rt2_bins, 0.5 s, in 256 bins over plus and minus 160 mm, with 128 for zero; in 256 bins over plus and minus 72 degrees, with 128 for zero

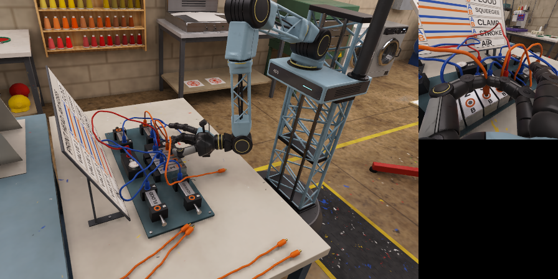R 769 52 99, 84 -52 -16, -53 -85 0, 0, tips 0 -15 158, 30 94 176, 0 5 161, -30 95 176. Base. Camera 1156 931 746, -46 -71 -54, -87 49 8

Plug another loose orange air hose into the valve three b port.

0 127 128 123 128 128 128 255 128 132 125 128 128 128 128 123 124 128 128 128 128 128 128
